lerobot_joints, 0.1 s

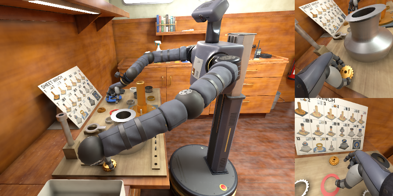R joints 84 20 -94 91 39 -80 124, 649 -34 82, 28 30 -91, 78 -63 3, 45, tips 15 5 124, 15 88 126, 6 43 74, -10 41 66, -22 39 59. L joints 81 46 -97 31 139 -81 -74, 603 428 33, -21 -16 -96, -58 82 0, 25, tips 15 -18 124, 15 -71 125, 7 -44 66, -10 -43 58, -21 -41 53. Torso joints 639. Base. Camera 454 867 510, -4 -90 -43, -100 6 -4
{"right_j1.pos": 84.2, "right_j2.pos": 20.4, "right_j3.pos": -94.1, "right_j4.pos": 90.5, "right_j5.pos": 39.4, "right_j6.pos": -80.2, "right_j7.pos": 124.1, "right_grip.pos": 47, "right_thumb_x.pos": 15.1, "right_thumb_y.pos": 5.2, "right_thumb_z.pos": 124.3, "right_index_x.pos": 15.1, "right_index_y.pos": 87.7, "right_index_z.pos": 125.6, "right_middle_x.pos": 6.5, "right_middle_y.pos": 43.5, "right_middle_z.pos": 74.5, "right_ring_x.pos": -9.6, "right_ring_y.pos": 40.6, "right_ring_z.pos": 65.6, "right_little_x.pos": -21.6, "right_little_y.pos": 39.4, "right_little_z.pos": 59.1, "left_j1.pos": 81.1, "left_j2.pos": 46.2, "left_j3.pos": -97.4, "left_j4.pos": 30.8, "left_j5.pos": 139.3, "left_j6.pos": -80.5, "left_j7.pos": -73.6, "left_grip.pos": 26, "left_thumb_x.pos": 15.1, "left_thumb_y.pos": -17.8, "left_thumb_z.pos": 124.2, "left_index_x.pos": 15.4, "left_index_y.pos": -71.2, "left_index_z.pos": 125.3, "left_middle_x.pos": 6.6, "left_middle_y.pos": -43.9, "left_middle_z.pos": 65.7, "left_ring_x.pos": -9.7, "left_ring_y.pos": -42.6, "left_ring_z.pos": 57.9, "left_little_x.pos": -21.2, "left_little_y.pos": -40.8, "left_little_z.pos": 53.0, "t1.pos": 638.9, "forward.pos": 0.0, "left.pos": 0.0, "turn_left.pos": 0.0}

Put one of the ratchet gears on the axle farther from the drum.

{"right_j1.pos": 82.6, "right_j2.pos": 14.2, "right_j3.pos": -92.8, "right_j4.pos": 79.3, "right_j5.pos": 39.1, "right_j6.pos": -82.4, "right_j7.pos": 127.4, "right_grip.pos": 47, "right_thumb_x.pos": 15.1, "right_thumb_y.pos": 5.7, "right_thumb_z.pos": 124.7, "right_index_x.pos": 15.1, "right_index_y.pos": 87.9, "right_index_z.pos": 125.6, "right_middle_x.pos": 6.3, "right_middle_y.pos": 43.9, "right_middle_z.pos": 74.8, "right_ring_x.pos": -9.7, "right_ring_y.pos": 40.6, "right_ring_z.pos": 65.7, "right_little_x.pos": -21.4, "right_little_y.pos": 39.4, "right_little_z.pos": 59.2, "left_j1.pos": 81.1, "left_j2.pos": 46.1, "left_j3.pos": -97.3, "left_j4.pos": 30.4, "left_j5.pos": 139.3, "left_j6.pos": -80.7, "left_j7.pos": -73.7, "left_grip.pos": 10, "left_thumb_x.pos": 15.6, "left_thumb_y.pos": -24.8, "left_thumb_z.pos": 123.3, "left_index_x.pos": 15.7, "left_index_y.pos": -64.9, "left_index_z.pos": 124.1, "left_middle_x.pos": 6.6, "left_middle_y.pos": -44.4, "left_middle_z.pos": 65.2, "left_ring_x.pos": -9.8, "left_ring_y.pos": -42.7, "left_ring_z.pos": 57.2, "left_little_x.pos": -21.2, "left_little_y.pos": -40.9, "left_little_z.pos": 52.6, "t1.pos": 638.9, "forward.pos": 0.0, "left.pos": 0.0, "turn_left.pos": 0.0}
